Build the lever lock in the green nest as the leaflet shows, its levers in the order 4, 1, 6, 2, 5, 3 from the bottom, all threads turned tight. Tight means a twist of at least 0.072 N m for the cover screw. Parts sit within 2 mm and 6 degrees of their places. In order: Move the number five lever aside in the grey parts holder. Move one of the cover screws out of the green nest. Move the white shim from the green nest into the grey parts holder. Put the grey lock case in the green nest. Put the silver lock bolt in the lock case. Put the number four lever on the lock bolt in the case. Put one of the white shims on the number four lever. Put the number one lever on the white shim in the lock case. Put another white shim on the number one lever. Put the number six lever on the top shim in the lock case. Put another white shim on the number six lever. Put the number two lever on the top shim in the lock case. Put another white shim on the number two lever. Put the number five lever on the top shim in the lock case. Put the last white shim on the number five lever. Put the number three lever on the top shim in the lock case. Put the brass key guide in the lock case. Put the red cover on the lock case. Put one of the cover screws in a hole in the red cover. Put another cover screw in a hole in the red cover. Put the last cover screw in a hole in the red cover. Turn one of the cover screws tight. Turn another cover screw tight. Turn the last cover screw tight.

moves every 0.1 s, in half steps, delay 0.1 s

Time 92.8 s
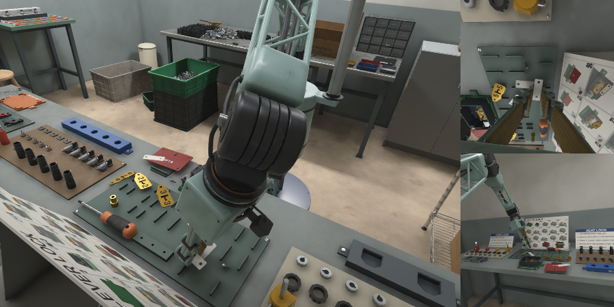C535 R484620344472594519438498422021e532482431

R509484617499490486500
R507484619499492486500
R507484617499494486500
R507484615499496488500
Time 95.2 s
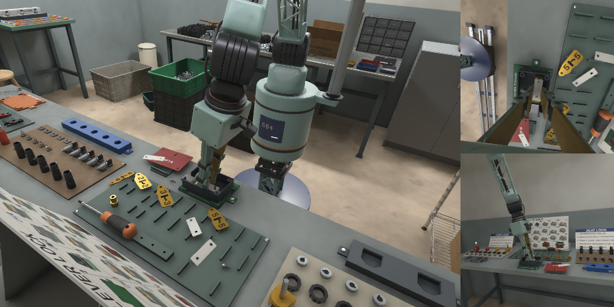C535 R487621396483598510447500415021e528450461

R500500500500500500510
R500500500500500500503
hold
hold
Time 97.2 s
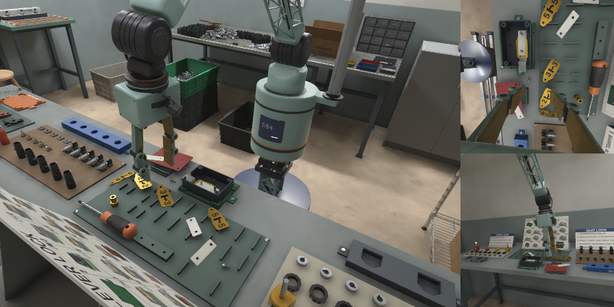C535 R446615404498600510436506423080e498456470

R394502520492506495500
R418504516492504497500
R447512509494502499500
R473516505
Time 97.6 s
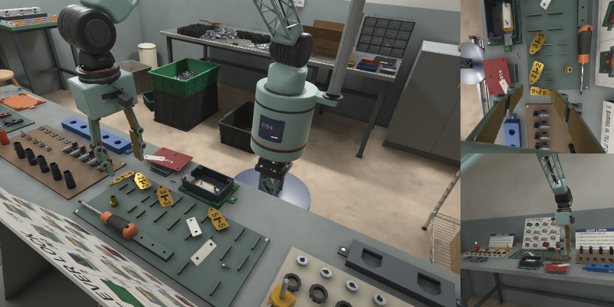C535 R425616408504600505434506425080e485462474

R486520501
R494522499
R498522500
R502514500
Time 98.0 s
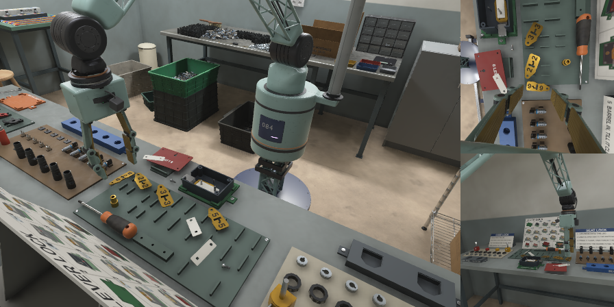C535 R422620408504600504434506425080e483463473

hold
hold
hold
hold
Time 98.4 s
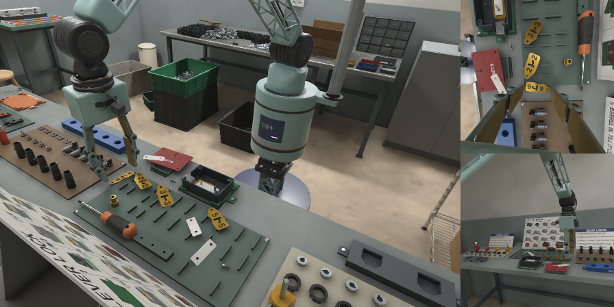C535 R423622408503600504434505425080e483464473

R500510500500502500500
R500520498
R498524498
R500518500498500500500
R500514500
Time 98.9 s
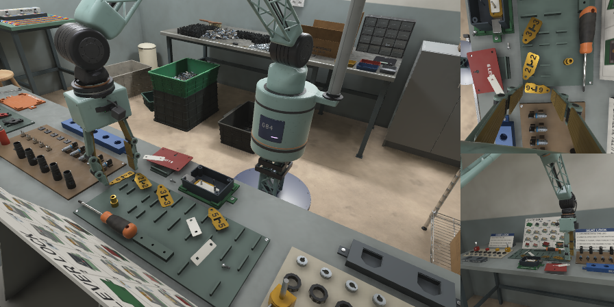C535 R422625408503600504433505426080e482466471

R500514500
R500510500
hold
R500504500500500500491
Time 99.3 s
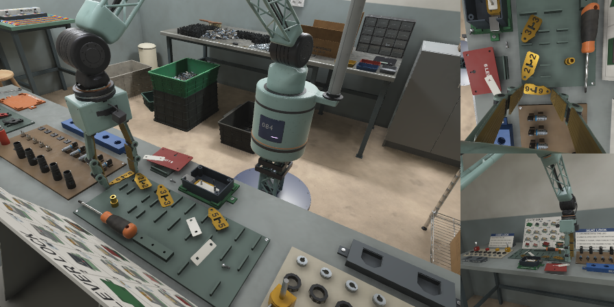C535 R423627408504600503433505426080e481467471

hold
hold
hold
hold
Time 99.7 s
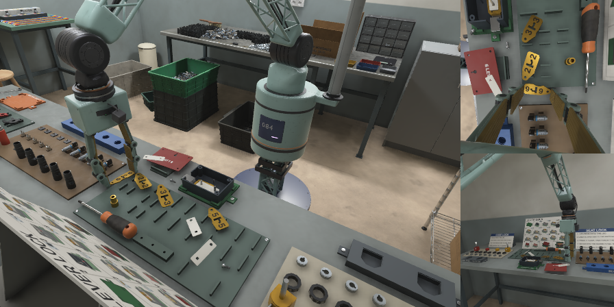C535 R423627408504600504433506426074e481467471

R498506500500500502495
hold
hold
R498488500
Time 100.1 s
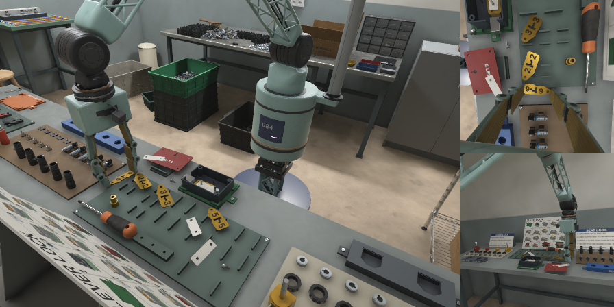C535 R423627408504600504433506426074e481467471

R500470498498498502500
R504456496498492504500
R505458492497482506500
R509472485499460510500
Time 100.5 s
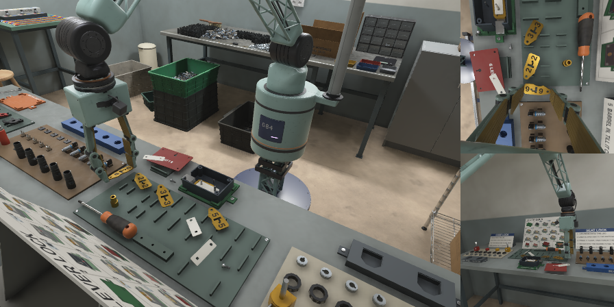C535 R423620407501600502438502422074e485462474

R514488477499440514500
R517496471498428518500
R517498469498424520500
R519498468498424522500
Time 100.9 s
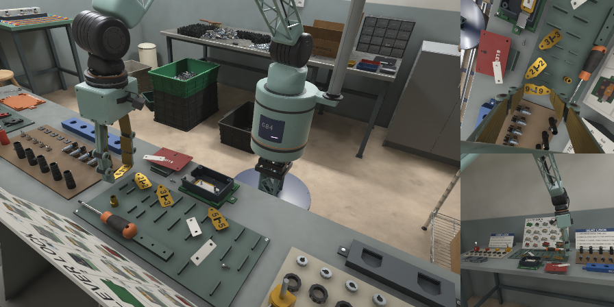C535 R426618402491600499477497403074e490459473

R519498470498426520500
R519498472500430518500
R516502477500438516500
R512506483501456512500
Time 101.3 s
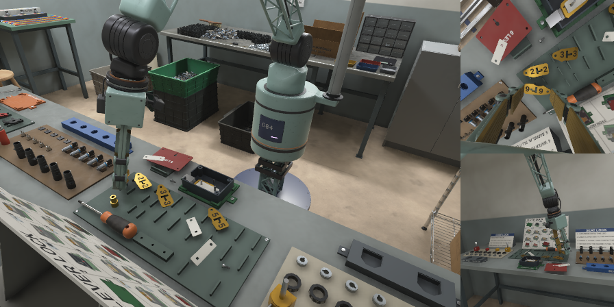C535 R430618395478597490537499407074e499454472

R505510490499476506500
R502520496500490502500
R500520498
R500512500
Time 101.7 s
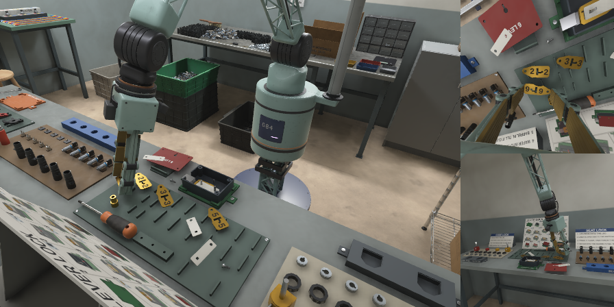C535 R431622394476596487547500412074e499455471

hold
hold
hold
R500506500
R500510500
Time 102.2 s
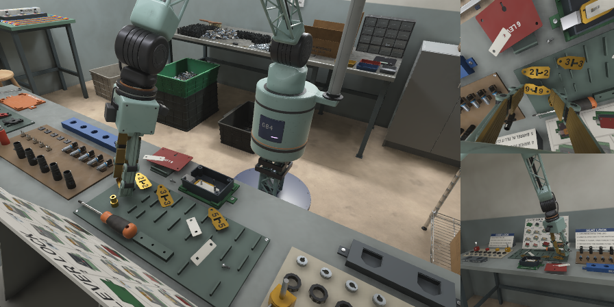C535 R431622394476596487547500412074e499455471

R500512500502500500500
R502508500
R502506498
R500502500
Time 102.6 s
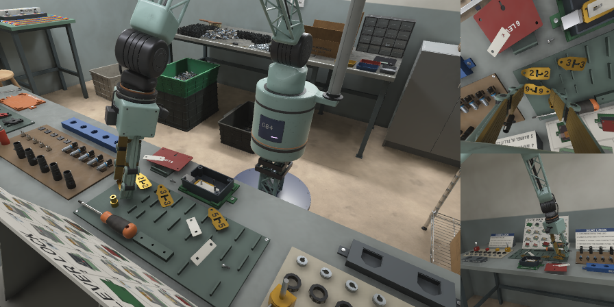C535 R431624394476596488547501412074e499456470

hold
hold
R500500500500500500510
R500500500500500500506
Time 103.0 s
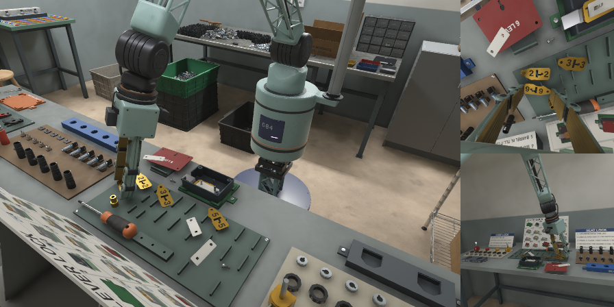C535 R431624394476596488547501412074e499456469

hold
hold
hold
hold
R500484500
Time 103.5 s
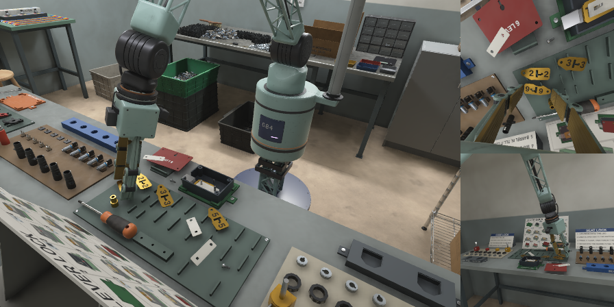C535 R431624394476596488547501412080e499456469

R500468500500506500500
R502466500496524496500
R500478500493542493500
R500490500489560489500
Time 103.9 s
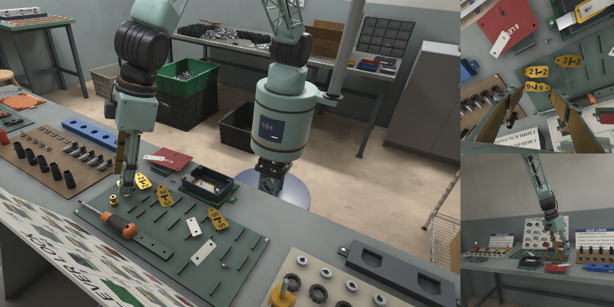C535 R431619394476596488536498407080e500454471

R502496500487572487500
R500502500487578487500
R500500500487578489500
R502500502489578489500
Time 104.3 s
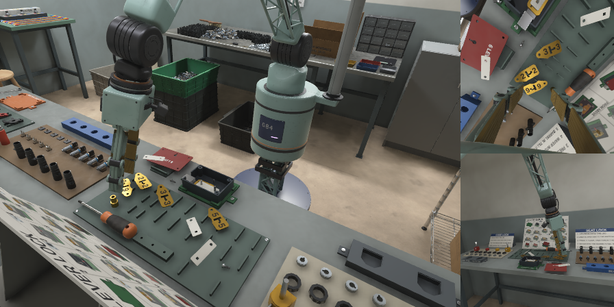C535 R432618394480598491482488402080e499455471

R502500502489578489500
R502500502489578489500
R502500502491578489500
R502500500491578489500
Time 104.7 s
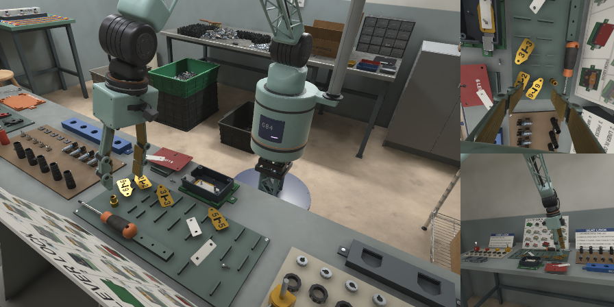C535 R432618394483598494435484425080e498456470

R500500498491580489500
R502500500493580491500
R502502500495578491500
R502500500495578491500
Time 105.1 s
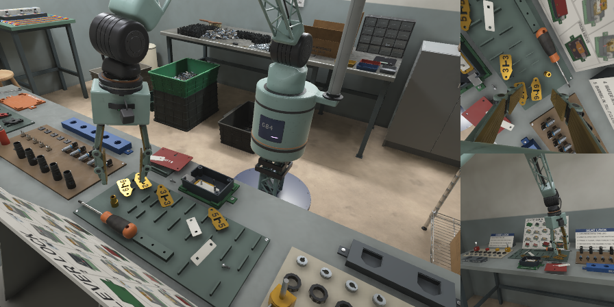C535 R432618395488599497402488484080e496458469

R500498502495578489500
R500500500495578489500
R502500500497578492500
R502500500499580492500
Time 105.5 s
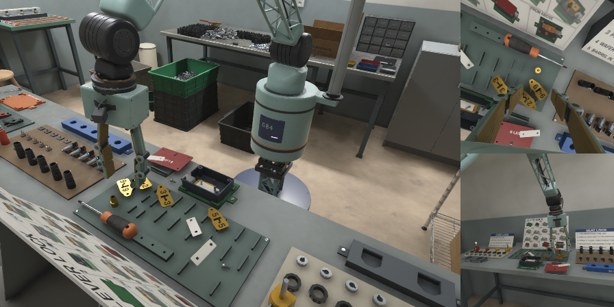C535 R432618395494600499409495542080e494460469

R502500500499576492500
R500502502499566492500
R500502502499552494500
R500508500500532496500
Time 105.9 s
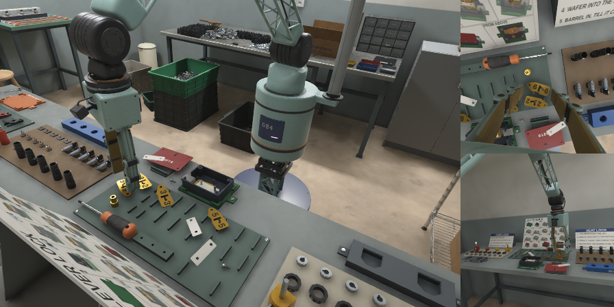C535 R433618395499600500443500582080e491461469

R502512500500514498500
R500510500
R500504500
hold
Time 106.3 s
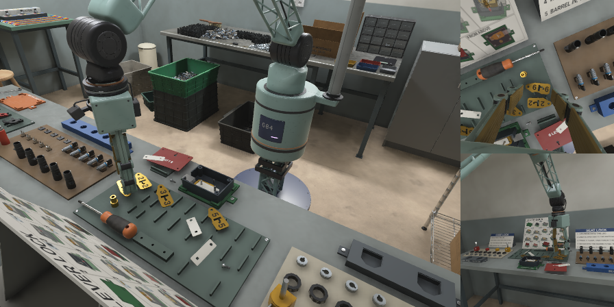C535 R433620395500600500452500588080e490463468

hold
hold
R500508500
R500518500500500502500
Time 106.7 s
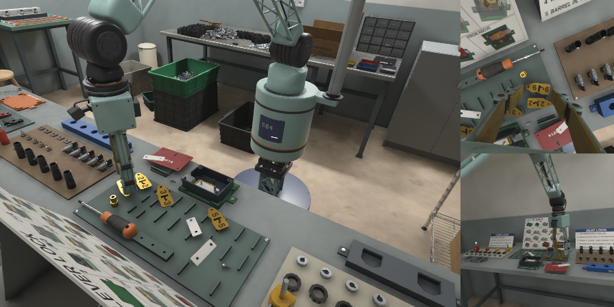C535 R433620395500600500452500588080e491463468

R500522500
R502518500
R500514500
R500514500
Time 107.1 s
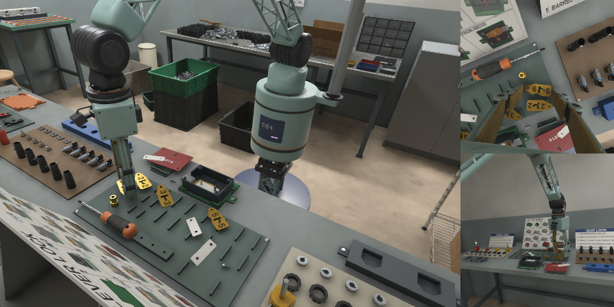C535 R433624395500600500452500588080e490464467

hold
hold
hold
R500500500500500500490
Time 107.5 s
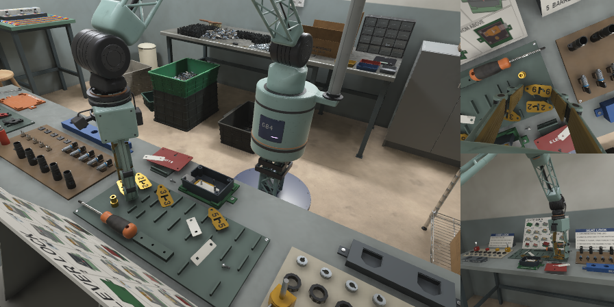C535 R433625395500600500452500588080e490465466

hold
hold
hold
hold
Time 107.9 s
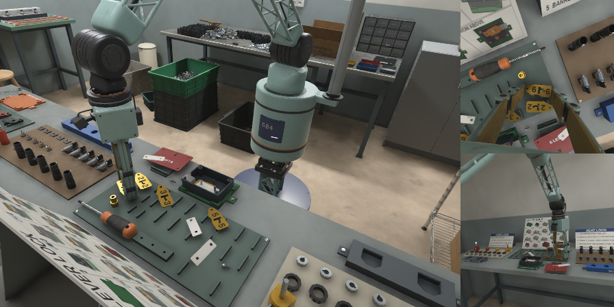C535 R433625395500600500452500588074e489465466

R500500500500500500495
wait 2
R502484500
R512470501500496500500
R542466502500488500500
R574478503500482500500
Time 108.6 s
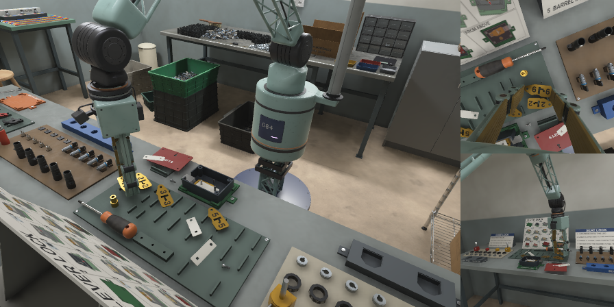C535 R437621395500600499449500586074e493461468

R602482506502474500500
R618482505502470500500
R624484506502468498500
R624484506502466496500
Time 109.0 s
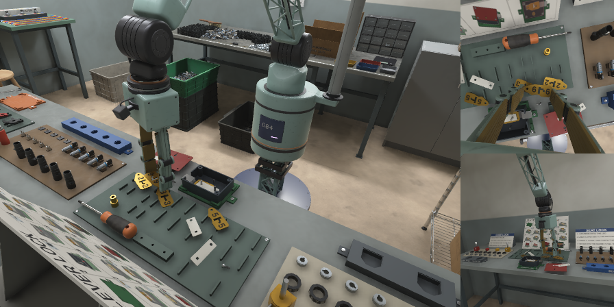C535 R461617396497600499432499573074e508451470

R618486505503466494500
R608488506503470494500
R584494504503476494500
R558502504502484496500
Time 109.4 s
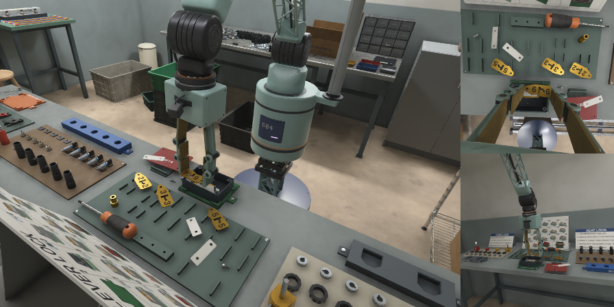C535 R483615398498600499417499556074e521445471

R530512501502492496500
R510514499500496496500
R500510500
R498504500500500498500
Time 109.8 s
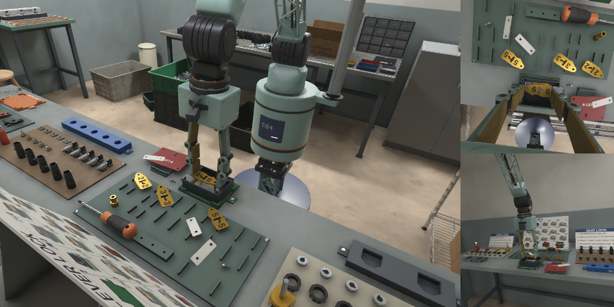C535 R487617398500600500415500552074e522445470

R500500500
hold
hold
R500506500
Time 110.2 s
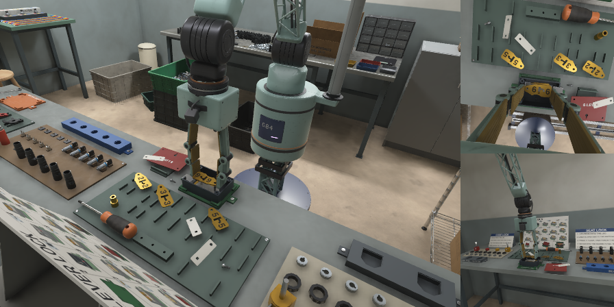C535 R487617398500600500415500553074e522445470

R500512500
R500514500502500500500
R500512500
R500512500
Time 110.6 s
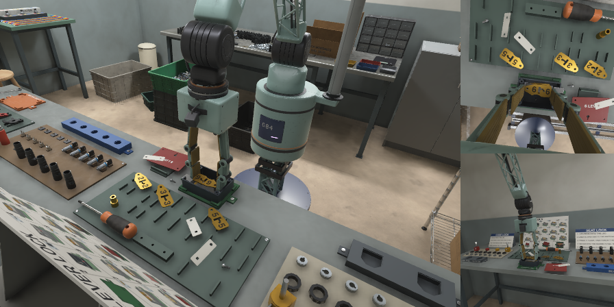C535 R487620398500600501415499553074e521447468

R500510500
hold
hold
hold
R500500500500500500510
